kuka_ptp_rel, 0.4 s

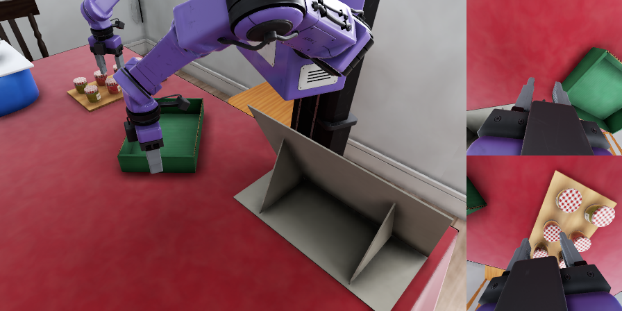R joints 126 59 29 95 -52 -72 -15, 502 -401 103, 0 0 -100, 84 -54 0, 60. L joints 127 28 38 112 -50 -60 77, 452 147 121, 0 0 -100, 0 -100 0, 40. Torso joints 740. Base. Camera 481 763 649, -26 -71 -66, -94 35 0

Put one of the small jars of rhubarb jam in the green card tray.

R: PTP_REL {A1 -2.74, A2 2.22, A3 3.32, A4 -3.42, A5 -0.14, A6 -2.06, A7 -10.90}
L: PTP_REL {A1 -0.03, A2 0.07, A3 -0.06, A4 0.05, A5 -0.12, A6 0.09, A7 -0.03}
